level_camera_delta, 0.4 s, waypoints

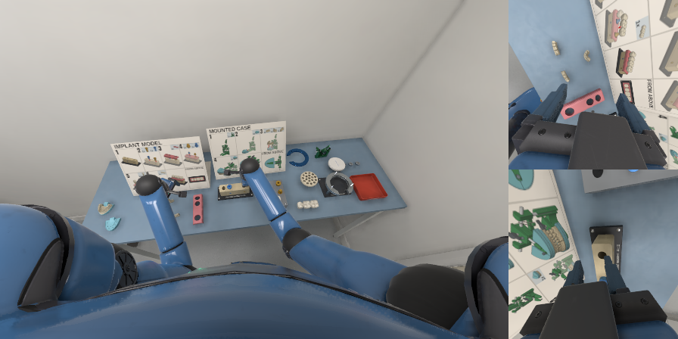R -52 759 445, -15 95 28, 17 31 -94, 41. L -381 706 340, -15 94 31, 35 -24 91, 94. Base. Camera 1717, 0 83 56, 100 0 0

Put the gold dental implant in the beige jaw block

R585502511511444479498 L500500500 B500500500
